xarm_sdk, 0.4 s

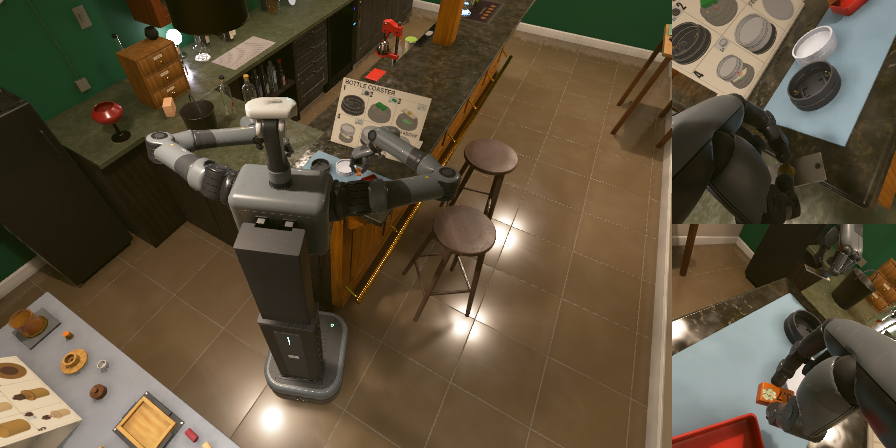R 495 -193 73, 0 1 -100, 15 99 1, 6, tips 16 31 123, 25 61 124, 6 44 63, -13 42 57. L 536 152 68, 2 -4 -100, -54 84 -4, 4, tips 17 -30 108, 25 -56 109, 6 -45 65, -13 -42 58. Base. Camera -642 -262 1131, 61 9 -78, 14 -99 0
right.set_servo_cartesian([495.3, -193.0, 72.7, 179.6, -0.2, 171.3])
right.set_gripper_position(51)
right.move_thumb(16.4, 30.6, 122.8)
right.move_index(24.8, 61.1, 124.3)
right.move_middle(5.6, 44.5, 63.4)
right.move_ring(-13.5, 42.0, 57.0)
left.set_servo_cartesian([535.5, 152.4, 68.2, -177.5, -0.1, -147.0])
left.set_gripper_position(33)
left.move_thumb(17.2, -30.3, 107.8)
left.move_index(24.8, -56.1, 109.4)
left.move_middle(5.6, -45.0, 64.8)
left.move_ring(-13.5, -42.0, 57.6)
base.move(0.0, 0.0, 0.0)

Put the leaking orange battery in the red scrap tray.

right.set_servo_cartesian([475.9, -255.7, 61.4, 179.7, -0.3, 166.5])
right.set_gripper_position(0)
right.move_thumb(18.6, 39.7, 120.6)
right.move_index(23.8, 52.3, 121.4)
right.move_middle(5.6, 45.3, 62.9)
right.move_ring(-13.4, 42.7, 56.3)
left.set_servo_cartesian([535.5, 152.0, 68.5, -177.6, -0.1, -147.0])
left.set_gripper_position(3)
left.move_thumb(18.6, -35.4, 105.8)
left.move_index(24.7, -52.0, 107.1)
left.move_ring(-13.3, -42.0, 57.5)
